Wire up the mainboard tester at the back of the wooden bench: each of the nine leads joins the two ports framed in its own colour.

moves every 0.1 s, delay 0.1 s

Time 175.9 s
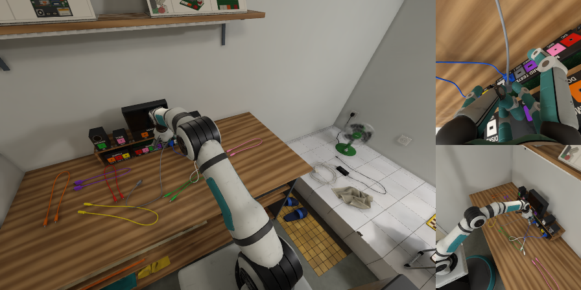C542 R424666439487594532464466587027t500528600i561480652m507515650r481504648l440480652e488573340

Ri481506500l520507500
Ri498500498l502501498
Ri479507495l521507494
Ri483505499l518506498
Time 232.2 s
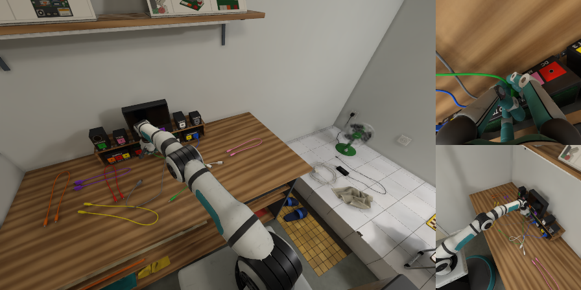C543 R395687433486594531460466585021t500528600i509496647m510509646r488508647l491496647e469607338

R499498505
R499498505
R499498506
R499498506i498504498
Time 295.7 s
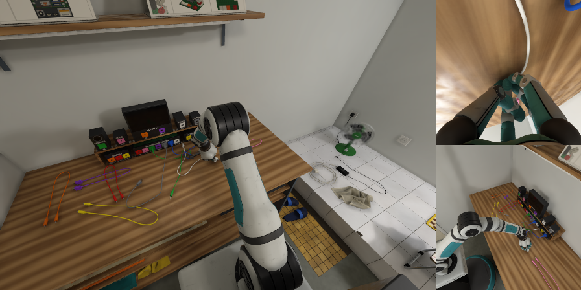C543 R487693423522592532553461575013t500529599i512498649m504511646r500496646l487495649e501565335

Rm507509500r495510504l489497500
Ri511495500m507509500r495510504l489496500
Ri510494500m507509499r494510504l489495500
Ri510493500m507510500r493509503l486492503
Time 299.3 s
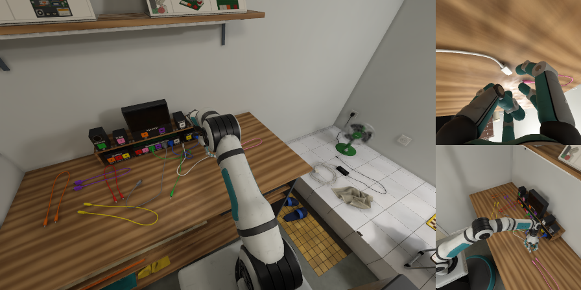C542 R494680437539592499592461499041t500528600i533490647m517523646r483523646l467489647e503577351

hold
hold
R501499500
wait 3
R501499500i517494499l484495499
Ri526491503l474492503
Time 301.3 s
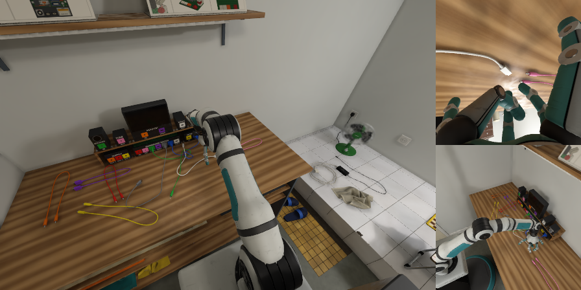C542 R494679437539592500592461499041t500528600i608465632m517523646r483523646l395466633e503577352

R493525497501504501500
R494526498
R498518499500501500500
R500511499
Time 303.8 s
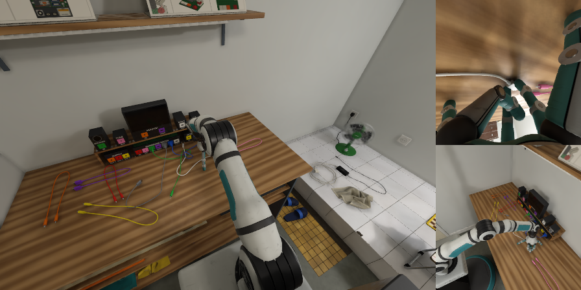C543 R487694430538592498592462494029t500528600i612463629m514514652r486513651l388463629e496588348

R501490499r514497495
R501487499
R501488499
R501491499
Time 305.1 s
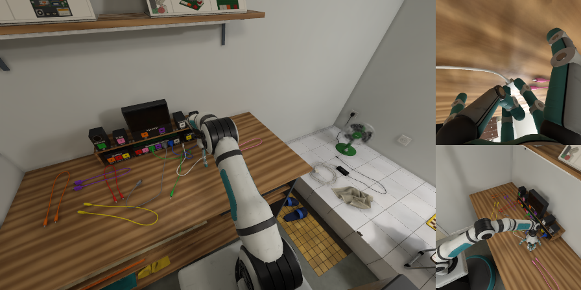C542 R492685437538593498592462495027t500528600i592470643m514512651r487511650l409470643e502581353

Ri476508507l525508507
Ri479507505l522507505
Ri482506504l520506503
Ri482506503l519506502
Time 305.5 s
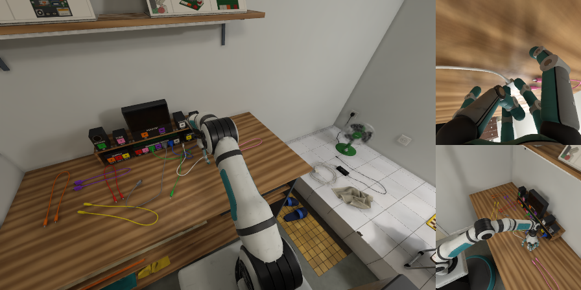C542 R492685437538593498592462495027t500528600i564479651m514512651r487511650l437480652e502581353

Ri482506502l519506501
Ri482506501l518506501
Ri498500498l502501498
Ri478507495l523508494
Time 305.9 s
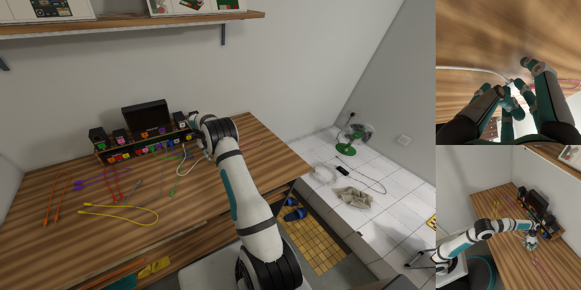C542 R492685437538593498592462495027t500528600i544486654m514512651r487511650l458486654e502581353

Ri482506498l517506498
Ri486505500l513504500
Ri487504500l512504500
Ri484505497l515505497
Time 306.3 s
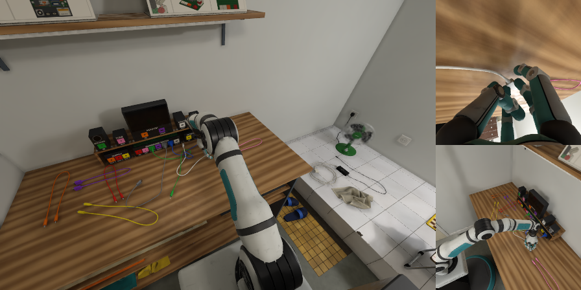C542 R492685437538593498592462495027t500528600i529491652m514512651r487511650l473491651e502581353

Ri483505495l517505495
Ri486505495l513504495
hold
hold
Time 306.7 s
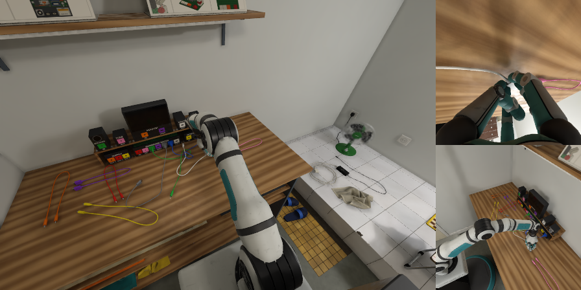C542 R492685437538593498592462495027t500528600i512496648m514512651r487511650l489496648e502581353

Ri493503497l506503498
R500494501500497501500i490504496l508504497
R498485503500493503500i488505495l509505497
R495478504500488505500i488505494r514496495l509506496
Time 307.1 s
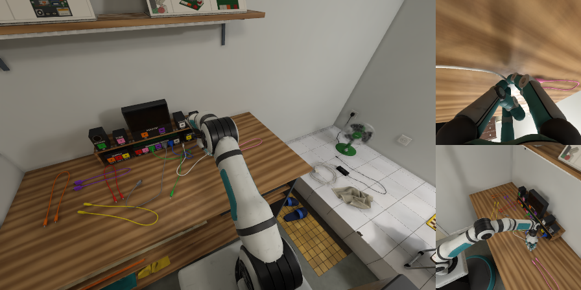C542 R492685437537593499593462497027t500528600i509497648m514512651r487512651l491497647e502581353

R492476504499483505500i487505493l510506494
R489477505499480505500i487505491r514494494l510505492
R486480505499480505500
R485483505499479505500
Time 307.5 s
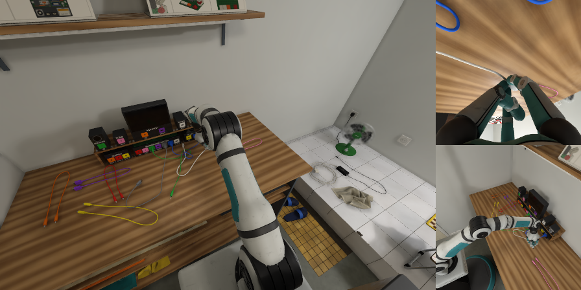C542 R487674440529595507593470522029t500528600i507498647m514513652r486514651l492499648e503574349

R485484505499479505500
R484486504499479504500
R484487504500479503500
R483489504501478503500
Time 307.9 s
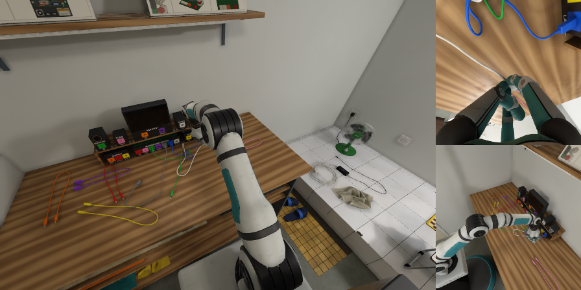C542 R479668442520597513583476551029t500528600i507498647m514513652r486514651l491499647e503570347

R484489504501478503500
R484490503501479503500
R483491503501479502500
R483492503501478501500
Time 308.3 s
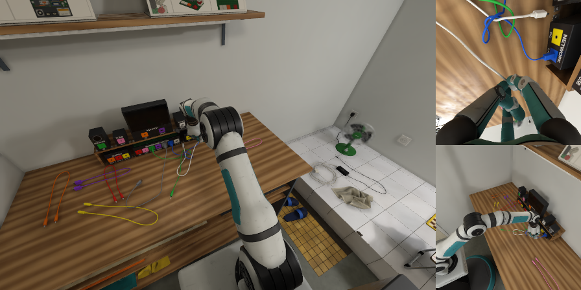C542 R472664444511597519563478574029t500528600i507498647m514513652r486514651l491499647e503567344

R482493504502478501500
R482493504503479501500
R482494503503479501500
R483494503503479500500
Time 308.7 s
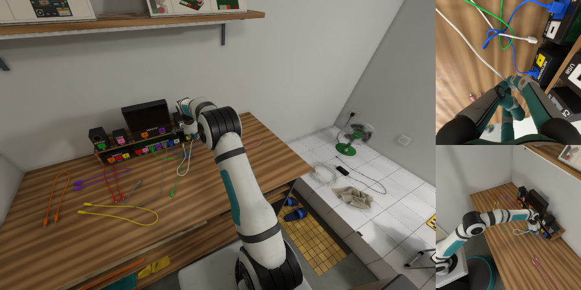C542 R463662446503597525536476590029t500528600i507498647m514513652r486514651l491499647e502566343

R483495503503479500500
R483496503504479500500
R483497503504479500500
R482498503504479499500
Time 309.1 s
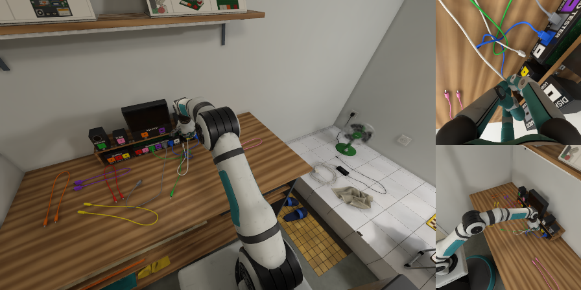C542 R455660448495595529506471596029t500528600i507498647m514513652r486514651l491499647e500566343

R482499503505479499500
R483501502505479499500
R484502502505480498500
R486503502504483498500
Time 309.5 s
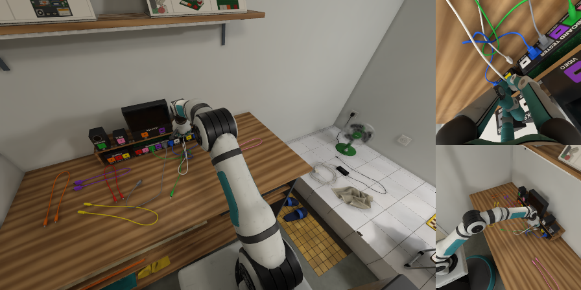C542 R447660449487594533476465591029t500528600i507498647m514513652r486514651l491499647e499567343

R490504501503487498500
R495502500502492499500
hold
hold
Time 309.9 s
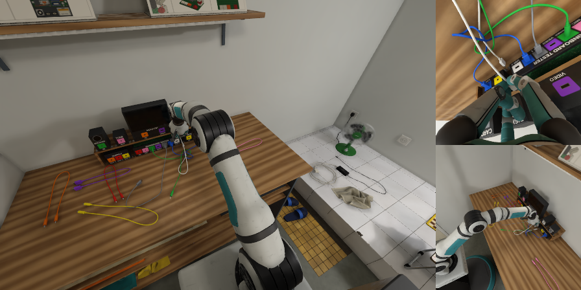C542 R443662450484593534461462584029t500528600i507498647m514513652r486514651l491499647e497569343

hold
hold
hold
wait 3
R499513498501499500500
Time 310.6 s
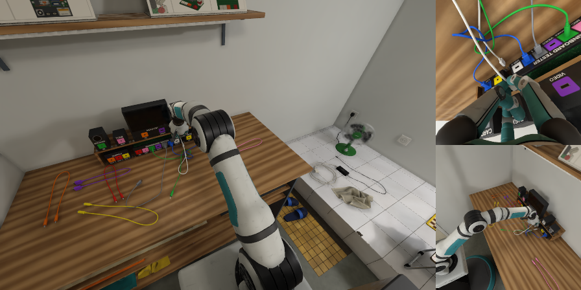C542 R442662450484593534461462584029t500528600i507498647m514513652r486514651l491499647e497569343

R497527497
R495534498
R495531501
R495528503
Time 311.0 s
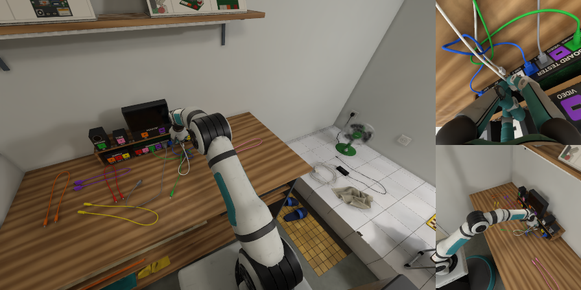C542 R440673449484592534460462583029t500528600i507498647m514513652r486514651l491499647e496573345

R495523504
R496516505
R496510506
R497505506
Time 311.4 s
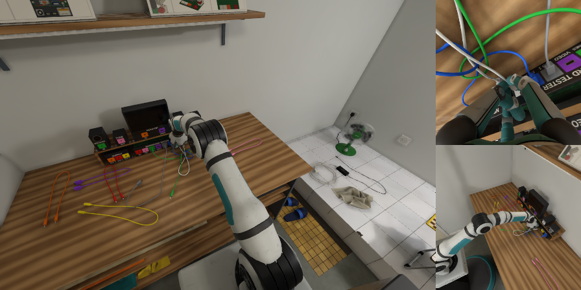C542 R438683452484592534460462583029t500528600i507498647m514513652r486514651l491499647e493580348

R498502505
R500499504
R500498502
hold
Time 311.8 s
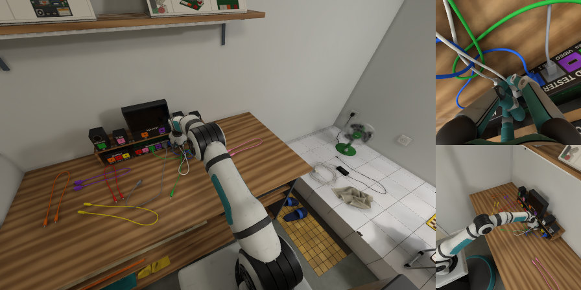C542 R437684454484592535460462583029t500528600i507498647m514513652r486514651l491499647e492584350

R501499500
hold
hold
hold
hold
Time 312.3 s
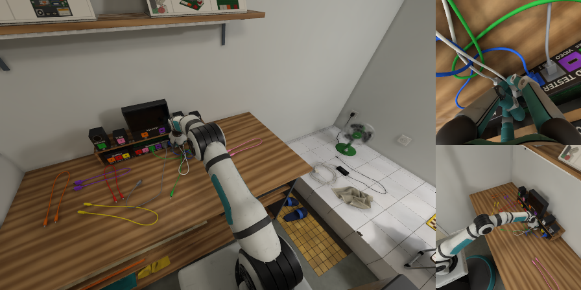C542 R437684454484592535460462583029t500528600i507498647m514513652r486514651l491499647e492585350

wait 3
R500499500
R500498500501500501500
R500498501
R500498501
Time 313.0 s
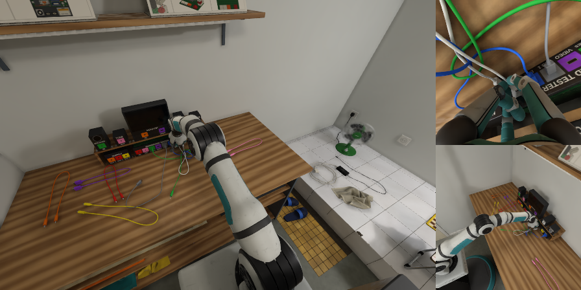C542 R436684454483592535460461583029t500528600i507498647m514513652r486514651l491499647e492585350

R500499502i500499499l502498499
Rl503497499
R500498502i501499498
R500498502i499500498m486497495r513496495l504499498
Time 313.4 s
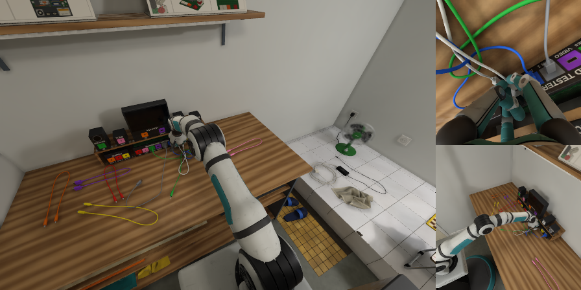C542 R436684455483592535460461583028t500528600i509496647m514512651r487512651l492497647e492585351

Ri497502497l504501498
Ri495505498m486498496r513498496l504504498
hold
hold
